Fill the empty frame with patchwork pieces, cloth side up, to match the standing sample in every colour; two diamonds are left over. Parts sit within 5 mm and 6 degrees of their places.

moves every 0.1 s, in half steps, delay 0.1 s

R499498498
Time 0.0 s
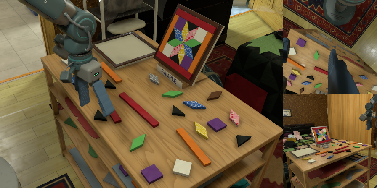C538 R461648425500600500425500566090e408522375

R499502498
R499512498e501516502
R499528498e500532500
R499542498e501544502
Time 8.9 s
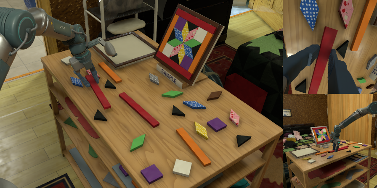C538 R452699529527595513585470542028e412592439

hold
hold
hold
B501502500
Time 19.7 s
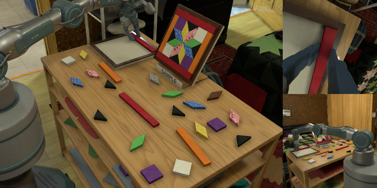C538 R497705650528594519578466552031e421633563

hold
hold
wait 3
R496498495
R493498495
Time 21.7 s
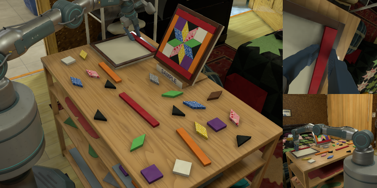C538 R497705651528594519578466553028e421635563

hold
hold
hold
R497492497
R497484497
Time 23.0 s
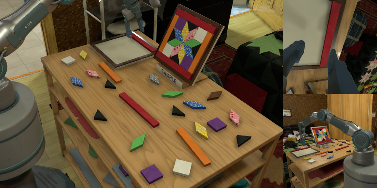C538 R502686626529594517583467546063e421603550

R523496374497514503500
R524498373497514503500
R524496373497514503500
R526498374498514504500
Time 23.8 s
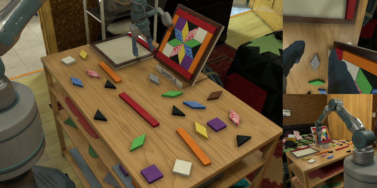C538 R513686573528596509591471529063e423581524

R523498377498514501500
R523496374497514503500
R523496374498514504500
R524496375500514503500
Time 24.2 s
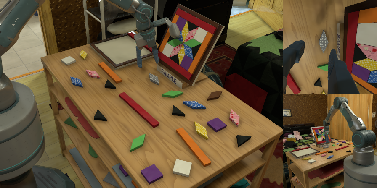C538 R519686546527596506594473519063e425577512

R524498375498514501500
R523498374497514503500
R521496375497514503500
R523496377498514501500
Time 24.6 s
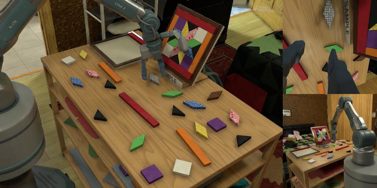C538 R524686520525597503596475510063e427576501

R524496375498514501500
R524498375498514501500
R524498375498514501500
R523498377498514501500
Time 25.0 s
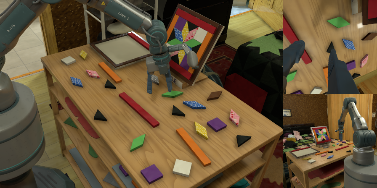C538 R530686493524597501597476500063e430577489

R523496374498514501500
R523496374498514501500
R524498375498514501500
R523500377498514501500
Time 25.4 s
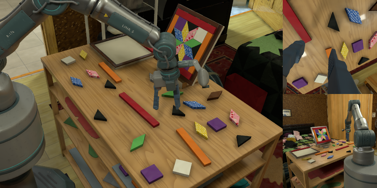C538 R536686467522598498597478490063e435582478

R523510377498514501500
R523522374498514501500
R523538374500514503500
R523546377498514501500
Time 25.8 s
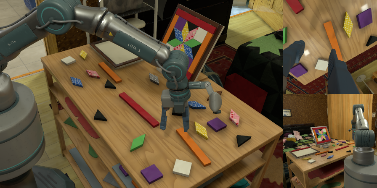C538 R541690440519598496596480480063e440591465

R521548387500512500500
R518540399500510500500
R512528429499508498500
R507514462
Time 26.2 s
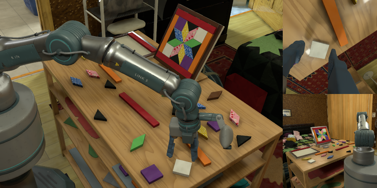C538 R546700416517598496594482472063e448612451

R501502489499502498500
hold
R497498500
hold
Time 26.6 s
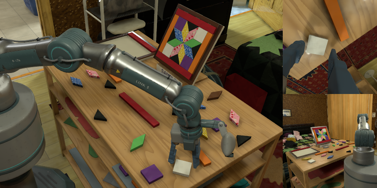C538 R546701414518598495594482471063e448614450

hold
R496498501
R496500501
R494506502
R493514504
R493520504
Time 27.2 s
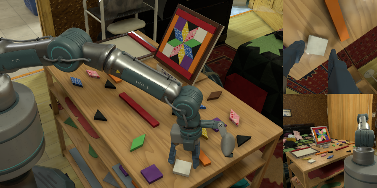C538 R546702414518598495594481471063e448614450

R494524502
R496524501
R497518500
R497510500
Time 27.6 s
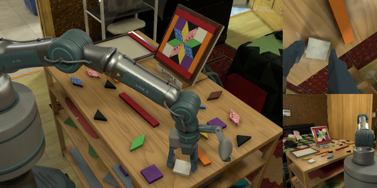C538 R545707415518598495594482471063e449615450

R497504500
hold
R496496501
R496496501498500501487
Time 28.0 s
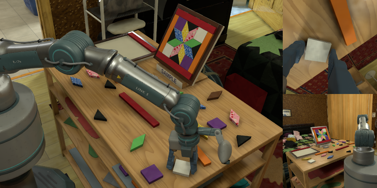C538 R546709415518598495594481471063e449616450

hold
hold
hold
hold
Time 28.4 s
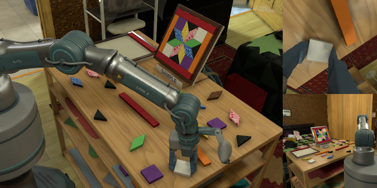C538 R545709415517598494594482471054e449616450

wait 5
R497496503
hold
R497496503
hold
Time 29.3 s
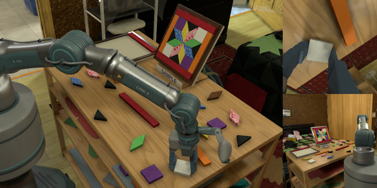C538 R545709415517598494594482471054e449616450

hold
R496490501
R496480501
R497460505
R495444515500498500500
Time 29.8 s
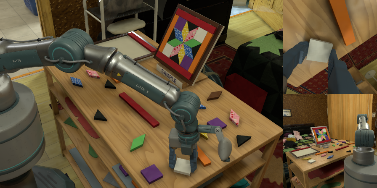C538 R545707416517598494594482471054e449615450

R486428544500494500500
R477422574500490500500
R472428599500488500500
R469446614500486500500
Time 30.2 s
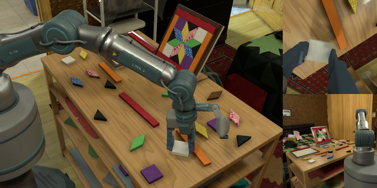C538 R542693427518598495595481476054e445602456

R468470621500484500500
R469486623502484499500
R468494621503486500500
R468496621501486502500
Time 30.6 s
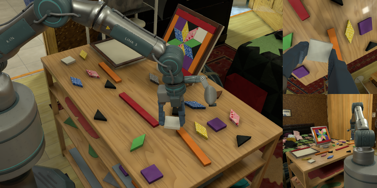C538 R536688452520598496597480487054e438587468

R466496622501484502500
R466498622502484499500
R468496621502484499500
R468496621503484500500
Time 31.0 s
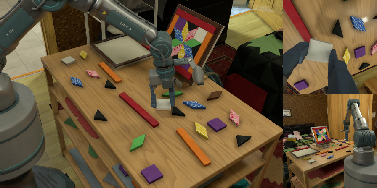C538 R530688478520598499598480498054e433580480

R469496623501484502500
R469496623500486500500
R468498621502486499500
R466498620502484499500
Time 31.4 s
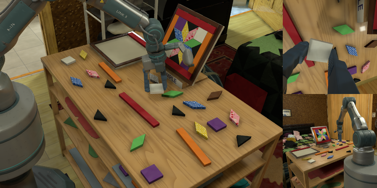C538 R523688508521598501597479510054e428576494

R468496621502484499500
R469496623503484500500
R469498623503484500500
R468498621502486499500
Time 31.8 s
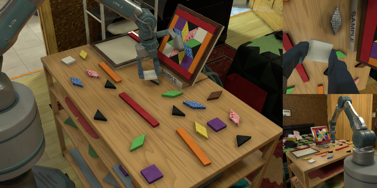C538 R517687530521598504596479520054e426575503

R466496622502486499500
R468496621500484500500
R468496621501484502500
R468498621503484500500
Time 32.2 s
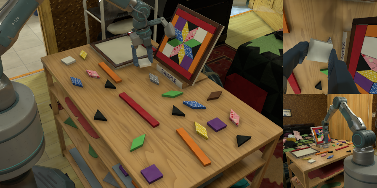C538 R511687556521598505593479530054e423577514

R469498623502484499500
R470500621502484499500
R475510623502484499500
R477520623503484497500
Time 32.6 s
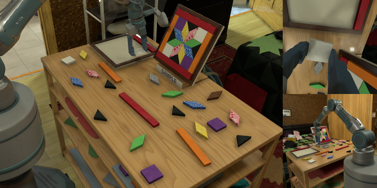C538 R505688582520598508589479541054e422582526

R486532624503486500500
R497536622503486500500
R514538610502486499500
R524532591503486497500
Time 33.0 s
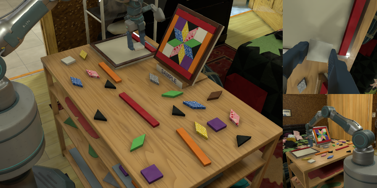C538 R503695608519598510584479550054e424595540

R523520557
R518510527503496497500
R509500508
hold
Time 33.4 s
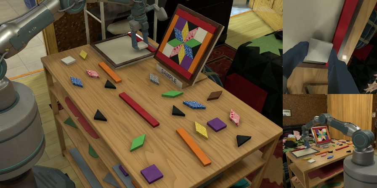C538 R508700619519597512581477554054e428611548

R499496498
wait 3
R499498498
R500498497
hold
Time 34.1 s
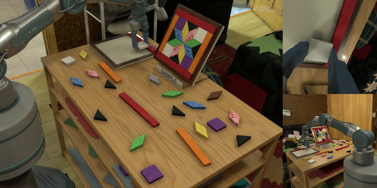C538 R508700620519597512581477554054e428612548

hold
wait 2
R500498497
R499504496498500501500
R499508496
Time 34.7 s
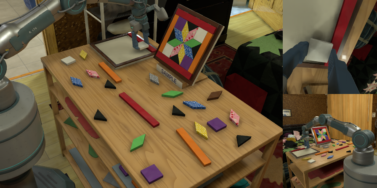C538 R508700619519597512581477554054e428612548

R497512497
R497514497
R499514498
R499508498
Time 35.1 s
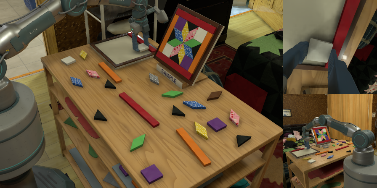C538 R508703619519598512581478554054e429614549

R500502500
R500498500
R500498500
R500498500
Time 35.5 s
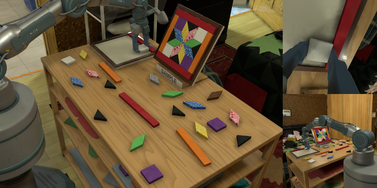C538 R509704619519598512581478554054e429615549

hold
R499498498500500500510
R499498498500500500505
hold
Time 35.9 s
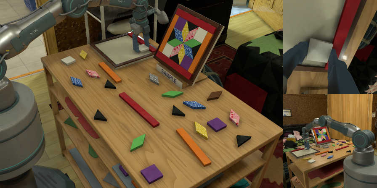C538 R509704619519598512581478554054e430616549

hold
hold
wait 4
R497492500
R496484498
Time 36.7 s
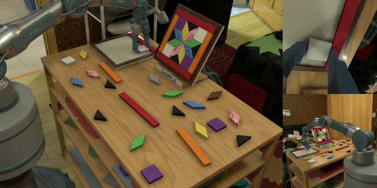C538 R509704619519598512581478554059e430616549

R493464492
R490446482500500500488
R481440453
R469450421
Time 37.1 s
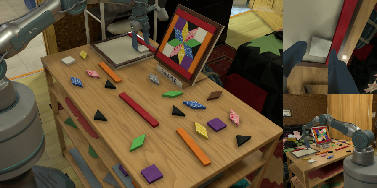C538 R508698618519598512581478554057e428611547

R470466393500498500500
R477484379500498500500
R493496371
R506498370
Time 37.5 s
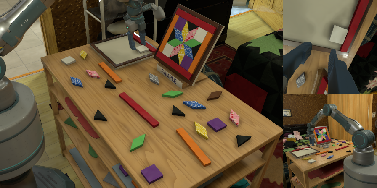C538 R503691598519597512580477555047e423589535

R523498371498498501500
R533498376
R542496378
R547496380
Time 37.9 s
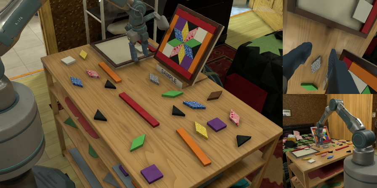C538 R507691571519597513580477556047e424580521

R551496379500498500500
R553498382
R553498382
R552498383499500498500
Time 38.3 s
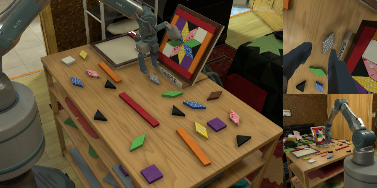C538 R518691545518597513579477556047e429580509

R553504382499498498500
R552514383
R555524383
R553528385
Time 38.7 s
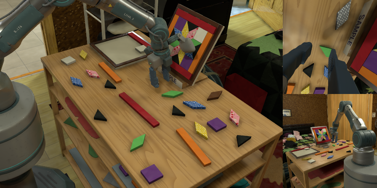C538 R530693520518597513579478557047e436584497

R549528391500500497500
R542524405500498497500
R529516435
R515506466
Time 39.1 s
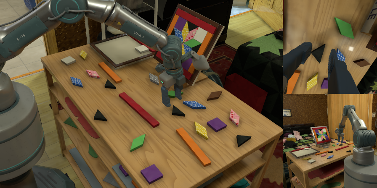C538 R541699497518597514578477558047e444593486

R504500489
hold
hold
R497496500
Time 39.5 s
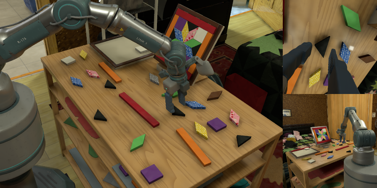C538 R543701493518597514578477558047e446596484

hold
hold
R496496501
hold
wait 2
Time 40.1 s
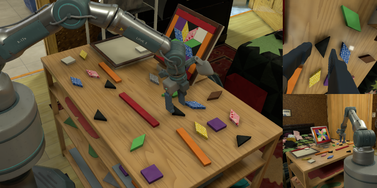C538 R543701493519597514578477558047e445596484

R497498500
R496500501
R496508501500502500500
R496514501
R497522500500502500500
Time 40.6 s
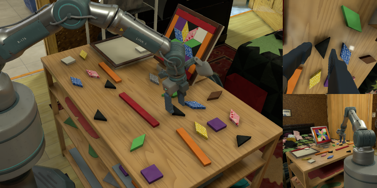C538 R543702493519597513579477557047e445596484

R497526500
R497524500
R498518501
R498510501
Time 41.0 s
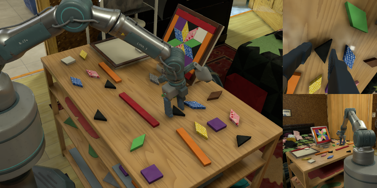C538 R543708493518597513579477557047e447598484

R497504500
hold
R496498498
R496498498500500500486
hold
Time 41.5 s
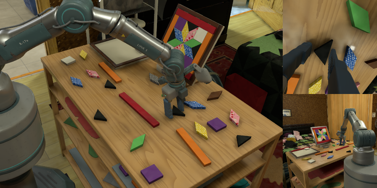C538 R543709493519597513579477557047e447599484

hold
hold
hold
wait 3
R497490500
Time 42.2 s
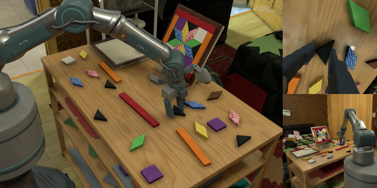C538 R543709493518597513579477557037e448599484

R496482501
R495460507
R490440516
R478426545
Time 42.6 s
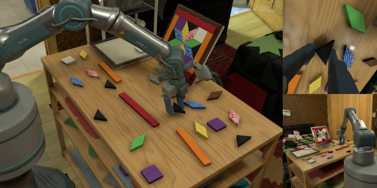C538 R542704494519597513579477557037e446597484

R465428576
R455442600
R450464613
R448482617
